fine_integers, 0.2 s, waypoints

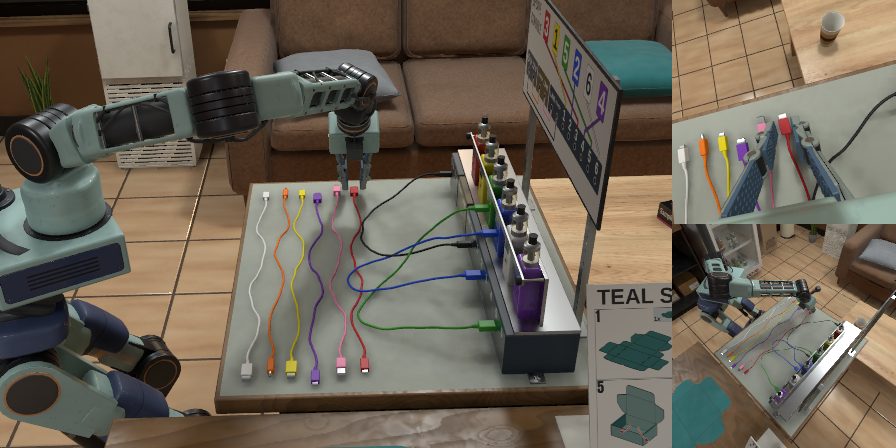R 599 -13 819, 20 38 -90, 88 -47 0, 24. Base. Camera -139 -1312 1623, 40 75 -52, 87 -49 -3
59910,-1298,81908,-24578,-14678,-5557,2384,0,0,0

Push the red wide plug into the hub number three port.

59888,-1234,80280,-24733,-14628,-5537,2384,0,1,2
